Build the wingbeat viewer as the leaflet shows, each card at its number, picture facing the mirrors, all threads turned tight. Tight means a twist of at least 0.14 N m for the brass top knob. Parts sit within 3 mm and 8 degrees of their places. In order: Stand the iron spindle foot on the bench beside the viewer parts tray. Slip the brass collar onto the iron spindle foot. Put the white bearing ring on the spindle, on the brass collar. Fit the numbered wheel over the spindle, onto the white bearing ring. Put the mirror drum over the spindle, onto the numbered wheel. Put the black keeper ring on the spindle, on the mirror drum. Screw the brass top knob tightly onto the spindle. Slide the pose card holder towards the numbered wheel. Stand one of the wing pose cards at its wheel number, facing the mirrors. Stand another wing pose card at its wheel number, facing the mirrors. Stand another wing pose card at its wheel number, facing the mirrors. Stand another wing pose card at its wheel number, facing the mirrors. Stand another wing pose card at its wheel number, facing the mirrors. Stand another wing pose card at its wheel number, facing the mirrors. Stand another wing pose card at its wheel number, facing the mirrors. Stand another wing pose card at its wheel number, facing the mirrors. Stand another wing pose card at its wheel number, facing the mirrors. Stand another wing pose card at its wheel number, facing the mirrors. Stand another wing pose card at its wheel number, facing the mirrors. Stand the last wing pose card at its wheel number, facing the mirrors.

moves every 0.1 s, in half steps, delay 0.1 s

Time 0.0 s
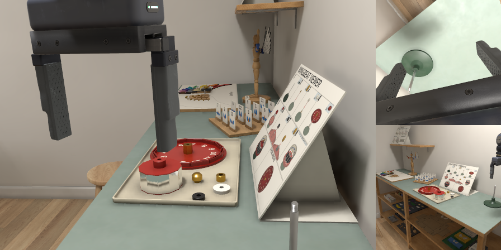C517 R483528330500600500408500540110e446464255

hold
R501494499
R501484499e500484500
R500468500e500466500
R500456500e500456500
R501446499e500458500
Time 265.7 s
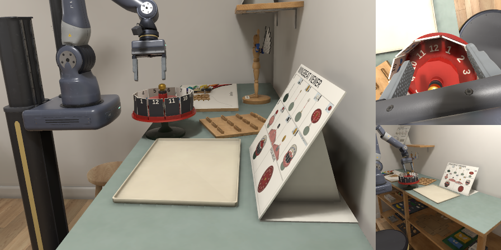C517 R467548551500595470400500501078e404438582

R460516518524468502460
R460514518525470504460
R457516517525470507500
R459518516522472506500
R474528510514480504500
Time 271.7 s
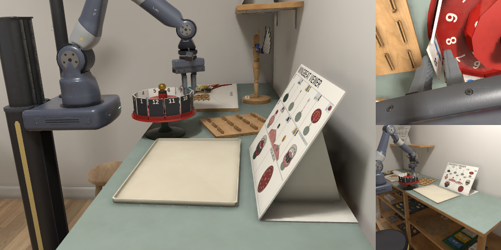C517 R500568577500600500407500464020e441449581

hold
R499498498500500500480
hold
hold
hold
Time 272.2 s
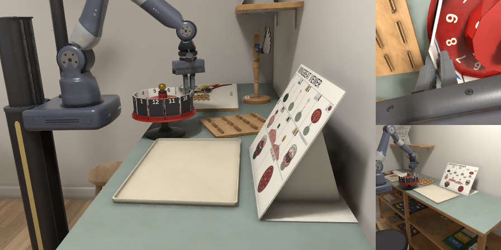C517 R500568577500600500407500464003e441449581

R498498501500500500506
hold
hold
R499500498
R499500498500500500513
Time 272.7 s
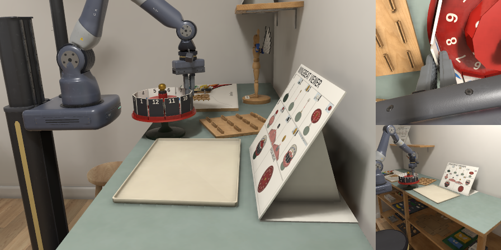C517 R500568577500600500407500464008e441449581

hold
hold
hold
hold
hold
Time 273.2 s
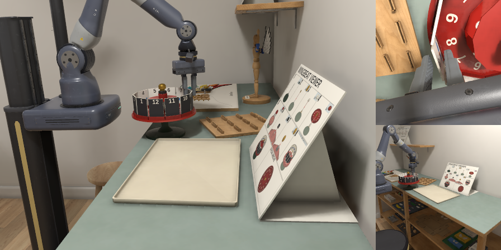C517 R500568577500600500407500464021e441449581

R497476499
R496456500500502500500
R489456504499512498500
R479468507500526500500
R474482510500534500500
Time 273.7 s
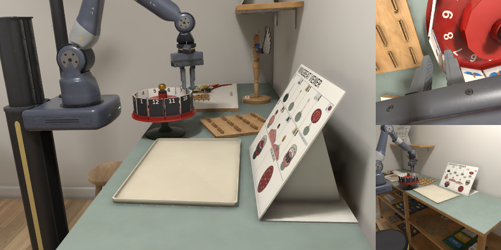C517 R498560578500600500404500473021e434446581

R472494511500536500500
R472500511500536500500
R472500511500536500500
R472498511500536500500
R472498511500536500500
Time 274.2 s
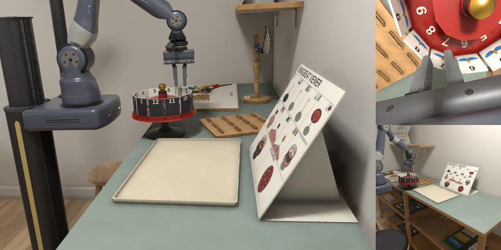C517 R491559581500600500400500507021e428443583

R472498511502538499500
R469500511502538499500
R471500510500536500500
R472498511500536500500
R472498511500536500500
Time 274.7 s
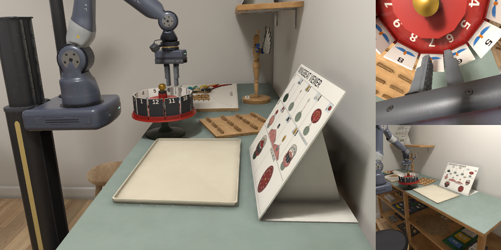C517 R483559584500600500409500541021e422441584

R472498511501538502500
R472500511501538502500
R472500511500536500500
R472500511500536500500
R472498511500536500500
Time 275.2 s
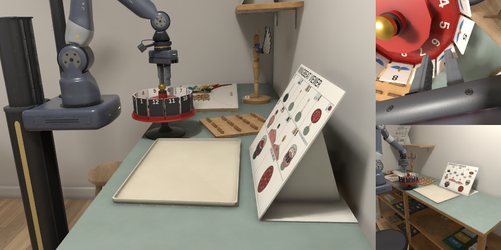C517 R475559587500600500429500570021e417440585

R472498511500536500500
R472500511500536500500
R474500510500536500500
R475500509500534500500
R482498508500526500500
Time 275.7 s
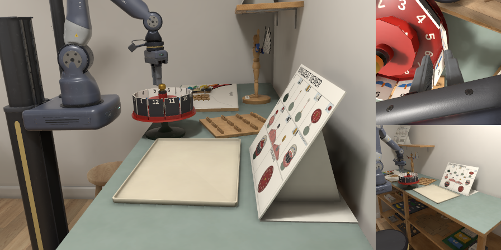C517 R469559590500600500453500588021e412439585

R485498506501518502500
hold
R497500499
hold
hold
R499518498
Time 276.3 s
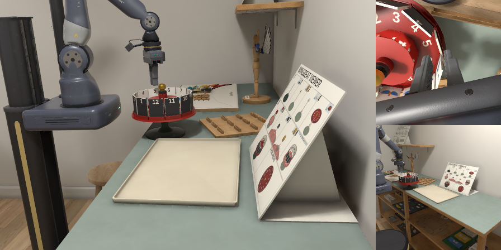C517 R467559591500600500463500593021e409438585

R499536498
R501542497
R501538497
R499522498
hold
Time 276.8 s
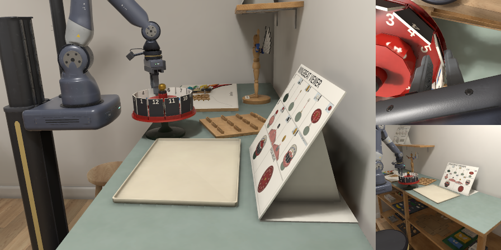C517 R467568591499600500463500593021e418440586

hold
R499498498499500498480
hold
hold
R500500500
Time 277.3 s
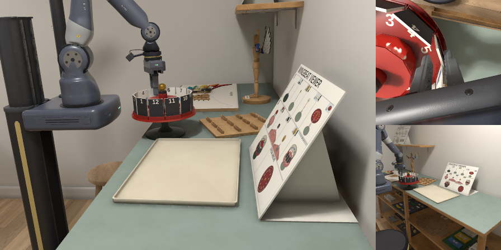C517 R466568591500600500463500593021e418440586

hold
hold
R499500498502500499506
hold
hold
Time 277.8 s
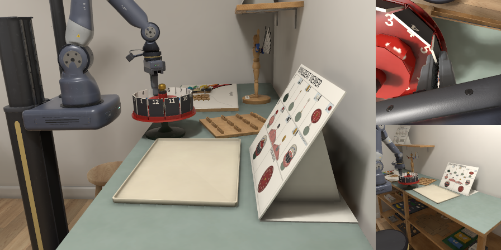C517 R466568591500600500463500593007e418440586

hold
R500498500500500500513
hold
hold
hold
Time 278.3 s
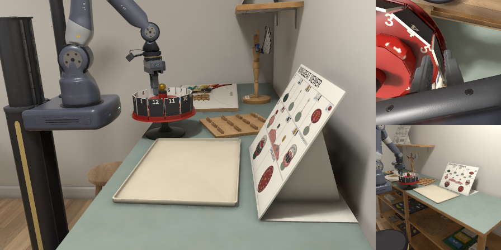C517 R467568591500600500463500593020e418440586

R499500498
hold
hold
hold
hold
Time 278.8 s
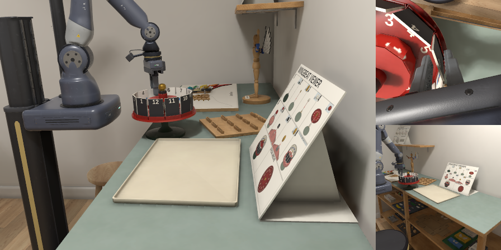C517 R467568591500600500463500593020e418440586

hold
hold
hold
R499476498
R499452498
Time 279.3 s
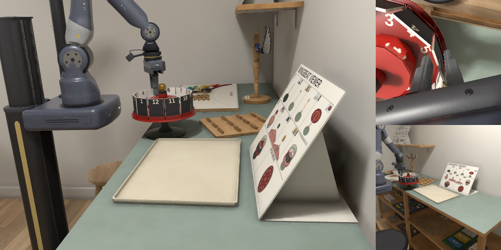C517 R466567591500600500463500593020e418440586

R497426499
R500412500501500502540
R499422498500500500540
R499446498498500501540
R500472500498500501540
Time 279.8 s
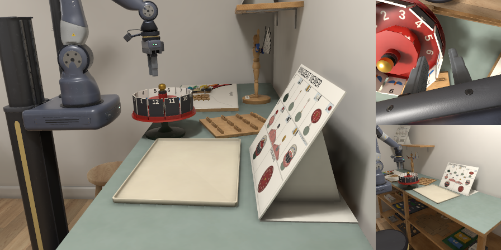C517 R466547591501600500463500593043e399438584

R500492500501500502540
R499500498501500502540
R499500498500500500540
R500500500500500500540
hold
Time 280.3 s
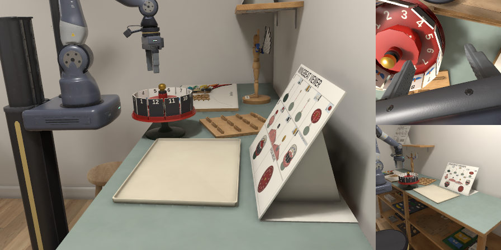C517 R466546591500600500463500593088e399438584

hold
hold
hold
hold
hold
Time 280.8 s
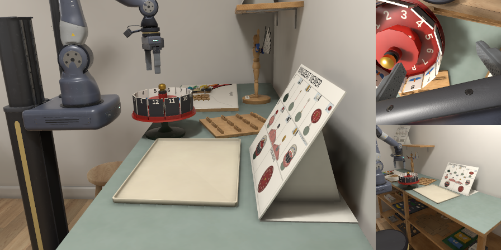C517 R466546591500600500463500593110e399438584

hold
hold
hold
hold
hold
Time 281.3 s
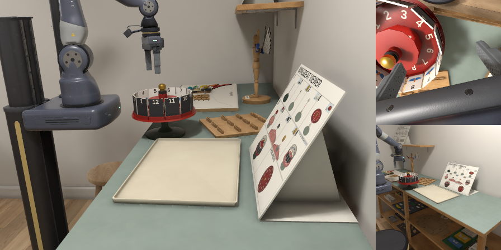C517 R466546591500600500463500593110e399438584

done
